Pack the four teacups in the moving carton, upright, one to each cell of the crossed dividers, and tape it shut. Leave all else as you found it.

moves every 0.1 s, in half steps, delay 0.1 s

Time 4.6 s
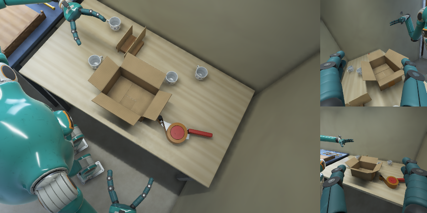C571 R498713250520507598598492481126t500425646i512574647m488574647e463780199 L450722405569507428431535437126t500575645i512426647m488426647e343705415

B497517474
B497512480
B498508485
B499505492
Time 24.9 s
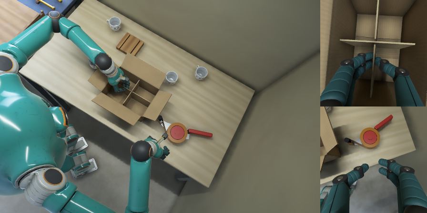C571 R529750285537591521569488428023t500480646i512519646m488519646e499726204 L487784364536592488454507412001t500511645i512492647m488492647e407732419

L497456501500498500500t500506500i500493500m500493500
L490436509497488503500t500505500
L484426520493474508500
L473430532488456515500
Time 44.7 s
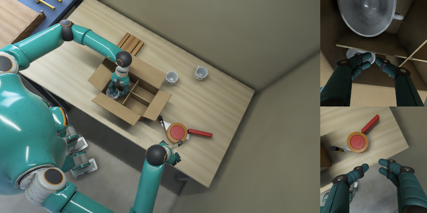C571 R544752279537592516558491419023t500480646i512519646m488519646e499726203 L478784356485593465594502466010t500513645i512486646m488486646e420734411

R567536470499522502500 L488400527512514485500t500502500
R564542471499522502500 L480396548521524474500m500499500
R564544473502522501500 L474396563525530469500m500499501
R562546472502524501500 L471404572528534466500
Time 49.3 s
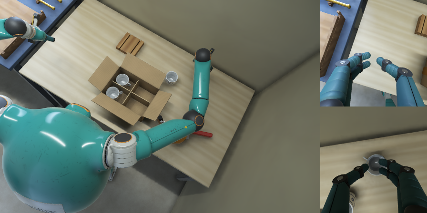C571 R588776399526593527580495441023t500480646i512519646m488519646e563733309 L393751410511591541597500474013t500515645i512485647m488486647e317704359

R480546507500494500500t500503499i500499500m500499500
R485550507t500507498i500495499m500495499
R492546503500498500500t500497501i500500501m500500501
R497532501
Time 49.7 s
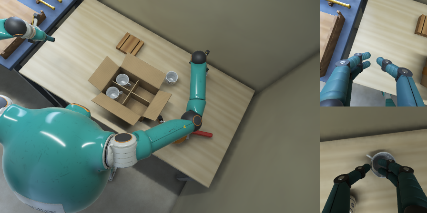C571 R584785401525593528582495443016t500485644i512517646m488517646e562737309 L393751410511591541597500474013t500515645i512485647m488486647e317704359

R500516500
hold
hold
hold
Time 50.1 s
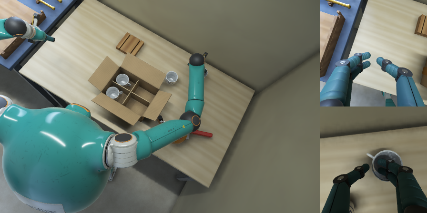C571 R584790401525593528582495444019t500482645i512517647m488517647e561739309 L393751410511590541597500474013t500515645i512485647m488486647e317704359

Rt500504500i500495500m500495500
hold
Rt500504500i500494500m500494500
Rt500504501i500494500m500494500
Rt500504501i500494500m500494500
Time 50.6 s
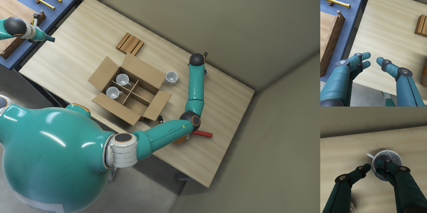C571 R584790401525593528582495444010t500485645i512512647m488512647e561739309 L393751410511591541597500474013t500515645i512485647m488486647e317704359

Rt500505500i500494500m500494500
Rt500506500i500494500m500499500
Rt500510495i500493496m500492496
Rt500520489i500485492m500485492
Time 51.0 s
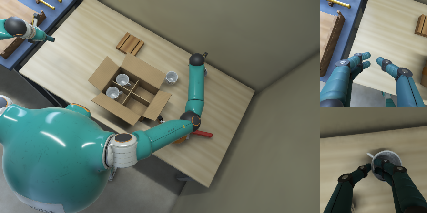C571 R584790401525593528582495444004t500488647i512508648m488509648e561739309 L393751410511591541597500474013t500515645i512485647m488486647e317704359

Rt500527483i500479487m500478488
R498490499t500525484
R496468499t500525485i500479489
R488442493500498500500
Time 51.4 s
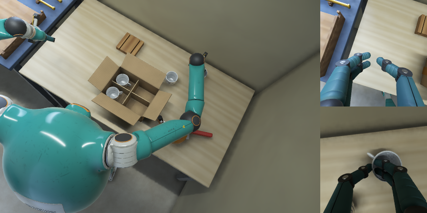C571 R584788401525593528582495444000t500491645i512508646m488508646e561739309 L393751410511591541597500474013t500515645i512485647m488486647e317704359

R470422484500496500500t500524486i500478488
R453410476500494500500
R445404471499494502500e516472480
R439400468499492502500
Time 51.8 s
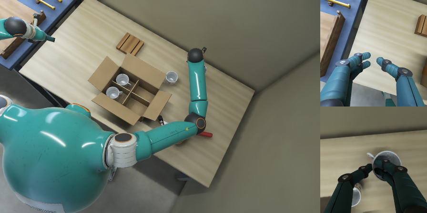C571 R576771396524592529584495447000t500491645i512508647m488508646e565733306 L393750410511590541597500474013t500515645i512485647m488486647e317704359

R435400467499492502500
R429408462499492502500
R419418459501492503500e511456487
R411438453501492503500e513444482
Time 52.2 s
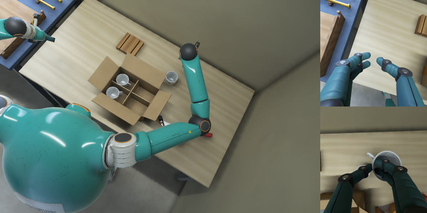C571 R561750388522592531588495452000t500491645i512508647m488508646e568725303 L393751410511591541597500474013t500515645i512485647m488486647e317704359

R401464445499492504500e511452483
R396492441499492504500e508462486
R393512443499492502500e505480491
R395530443499492504500
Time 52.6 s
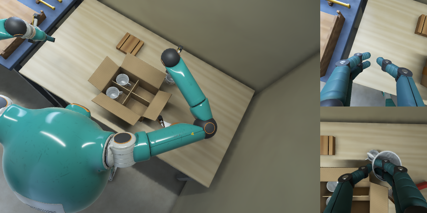C571 R540744376519592533590496457000t500491645i512508647m488508646e570715299 L393751410511591541597500474013t500515645i512485647m488486647e317704359

R397540444499492504500e495504513
R406546448499494502500e493506519
R421542455499494502500e491518524
R440536467499494502500
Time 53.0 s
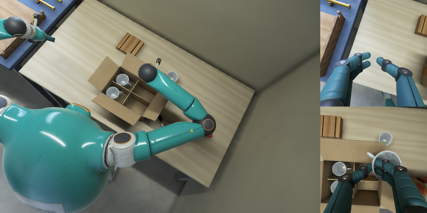C571 R519753364517592534592497462000t500491645i512508647m488508646e569716301 L393750410511590541597500474013t500515645i512485647m488486647e317704359

R459526478497496501500
R476512489
R489506496
hold
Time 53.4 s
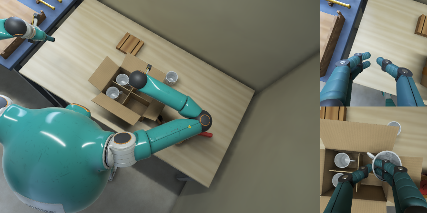C571 R511758359516593534593497464000t500491645i512508647m488508646e567720306 L393751410511591541597500474013t500515645i512485647m488486647e317704359

hold
hold
R496516511503500499500
R492536522505500498500
R495550524
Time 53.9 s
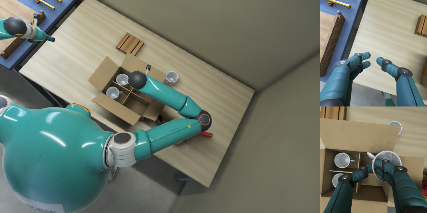C571 R510759360516592535593498464000t500491645i512508647m488508646e567722307 L393750410511590541597500474013t500515645i512485647m488486647e317704359

R499558521503502499500t500523487i500477487m500479489
R498566510
R500570500
R501568492
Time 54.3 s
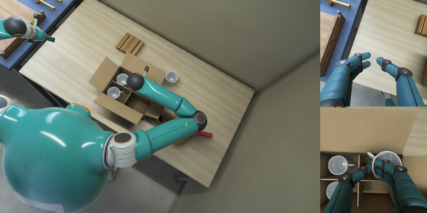C571 R509772365517592536593498463000t500491645i512508646m488507646e565730308 L393751410511591541597500474013t500515645i512485647m488486647e317704359

R499564485
R498550482
R498536482501498498500
R499524485
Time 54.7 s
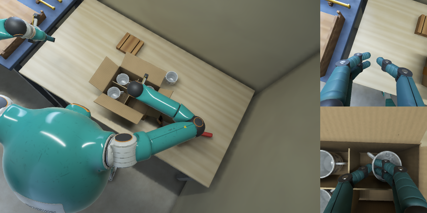C571 R509785362516592536593498463000t500491645i512508646m488507646e565737303 L393751410511591541597500474013t500515645i512485647m488486647e317704359

R499518487
R498512493
hold
hold
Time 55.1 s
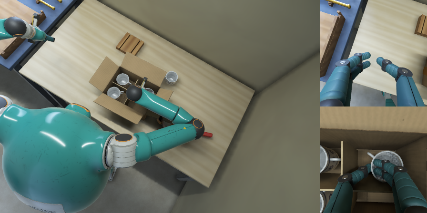C571 R509788360517591538593498464000t500490645i512507646m488507646e565738302 L393751410511590541597500474013t500515645i512485647m488486647e317704359

Rt500525486i500479489m500480490
Rt500519490i500484492m500485493
R503506497t500507497i500494498m500495498
R503502497t500499500i500501500m500501500
R503500497t500498500i500502500m500502500
R504494500t500498500i500504500m500503500
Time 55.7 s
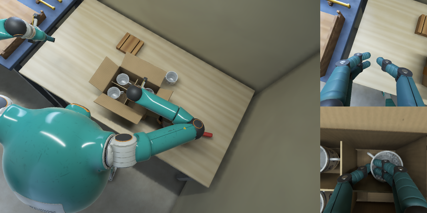C571 R509788360517591537593497464002t500488645i512507646m488508646e565738302 L393751410511591541597500474013t500515645i512485647m488486647e317704359

R503480510t500498500m500503500
R502460522t500498500
R502438522499502502500
R506416519i500503500m500503500
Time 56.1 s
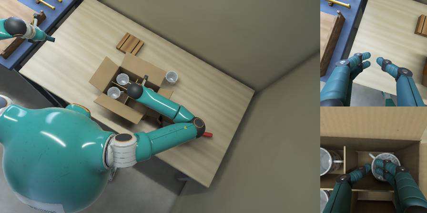C571 R509784362517591537593497464008t500486646i512511646m488511646e565736303 L393750410511590541597500474013t500515645i512485647m488486647e317704359

R519398518493508506500
R537388520488514510500i500503501
R556398538485520511500e508428507
R571420561482522513500e501432513
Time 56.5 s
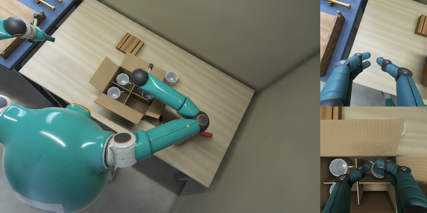C571 R514763366515594531591499459012t500485646i512513646m488513646e567724306 L393750410511590541597500474013t500515645i512485647m488486647e317704359

R582452578482522513500e494458521
R589484587483522511500
R583528580481524510500
R572562570479526509500
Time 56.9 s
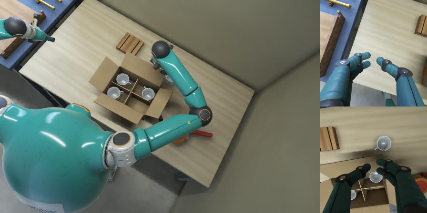C571 R531751381510598516583500444012t500485645i512514647m488514646e565714312 L393751410511591541597500474013t500515645i512485647m488486647e317704359

R549586546480524507500
R525590524485520505500
R510574508491514501500
R504548501494508500500
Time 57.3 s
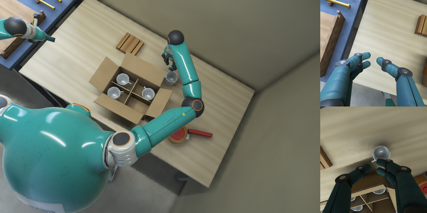C571 R542767392504600499572497430012t500485645i512514647m488514646e559721321 L393751410511591541597500474013t500515645i512485647m488486647e317704359

R500526500
R499512502
hold
hold
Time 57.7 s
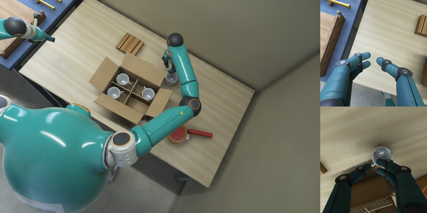C571 R542774393504600496569495428012t500485645i512514647m488514646e558724322 L393750410511590541597500474013t500515645i512485647m488486647e317704359

hold
R501520496t500496500i500503500m500504501
R504544495500502500500
R501556496t500497500m500503500
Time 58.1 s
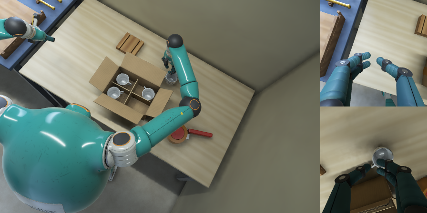C571 R542777392504600496569495428015t500483646i512515647m488515646e558724322 L393751410511590541597500474013t500515645i512485647m488486647e317704359

R501554498
R501546498
R500536500
R500520500
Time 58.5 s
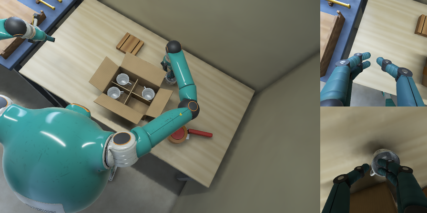C571 R542788392504600496569495428019t500481646i512517647m488517646e558729321 L393751410511591541597500474013t500515645i512485647m488486647e317704359

hold
R500500500
hold
Rt500504500i500495500m500497500
Rt500505500m500496500
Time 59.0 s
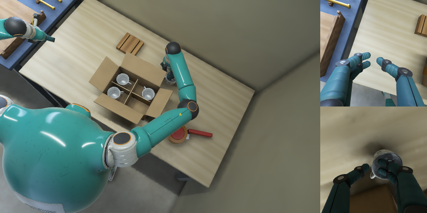C571 R542789392503600496569495428019t500481646i512517647m488517646e557731321 L393751410511590541597500474013t500515645i512485647m488486647e317704359

Rt500505500i500494500m500496500
Rt500505500i500494500m500496500
Rt500505500i500494500m500496500
Rt500505500i500494500m500496500
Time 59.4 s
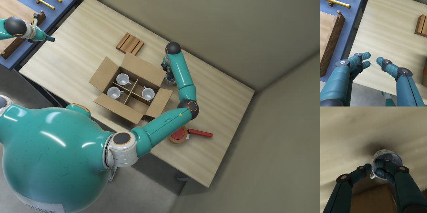C571 R542789392503600496569495428007t500487646i512511647m488513646e557731321 L393751410511591541597500474013t500515645i512485647m488486647e317704359

Rt500503500i500494500m500495500
Rt500505497i500495497m500496498
Rt500516492i500488494m500489495
Rt500525485i500482489m500482490
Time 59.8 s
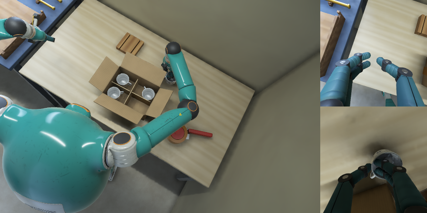C571 R542789392504600496569495428003t500489646i512507647m488511647e557731320 L393751410511591541597500474013t500515645i512485647m488486647e317704359

R500496500t500526484i500481489m500481490
R502478501i500480490m500481491
R503452503t500525486
R503424508t500524486
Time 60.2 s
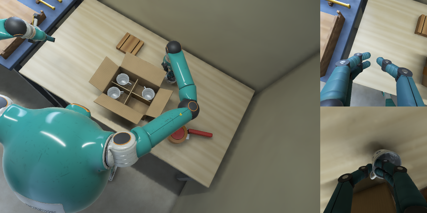C571 R543786392504600496569495428000t500492644i512507646m488510646e558730321 L393751410511591541597500474013t500515645i512485647m488486647e317704359

R507400511i500479489m500480490
R512386513499500502500
R510380512e496432516
R496378499e500416504
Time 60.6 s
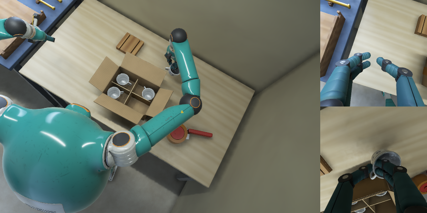C571 R545764395503600497569496428000t500492644i512507647m488510646e558720323 L393751410511590541597500474013t500515645i512485647m488486647e317704359

R480384480502500501500e509406486
R454414451e520418465
R432448425499500502500e524450453
R418474411
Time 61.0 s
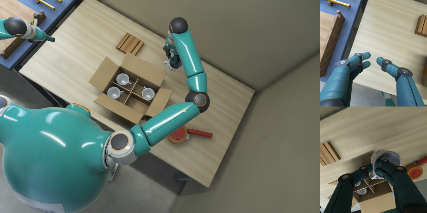C571 R538742387503600497569496428000t500492644i512507647m488510646e560702320 L393751410511591541597500474013t500515645i512485647m488486647e317704359

R415490408499500502500
R413502407
R413504407
R415516408
